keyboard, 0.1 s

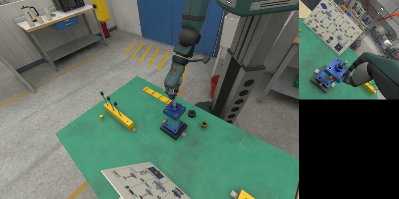R 56 442 436, 0 100 0, -68 0 -73, 2, tips 15 35 125, 16 60 125, 7 45 62. Base. Camera 645, -8 72 69, 99 11 0

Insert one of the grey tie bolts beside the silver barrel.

> f5 x2
